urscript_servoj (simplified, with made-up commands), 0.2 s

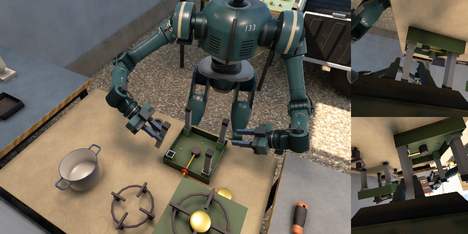R joints 44 51 -37 90 -73 68 125, 526 -193 155, 21 81 -55, -96 26 1, 19. L joints 30 21 -16 91 -87 99 113, 438 85 116, -22 -86 -46, 97 -25 0, 48. Torso joints 353. Base. Camera 990 -11 803, -65 -17 -74, -24 97 -2
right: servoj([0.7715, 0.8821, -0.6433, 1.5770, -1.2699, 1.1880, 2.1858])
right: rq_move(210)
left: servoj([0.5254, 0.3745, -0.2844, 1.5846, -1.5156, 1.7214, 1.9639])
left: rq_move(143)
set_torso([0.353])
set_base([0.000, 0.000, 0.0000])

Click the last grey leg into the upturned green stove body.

right: servoj([0.6821, 0.8352, -0.5774, 1.5575, -1.1704, 1.1085, 2.0710])
right: rq_move(254)
set_base([0.000, 0.000, 0.0001])
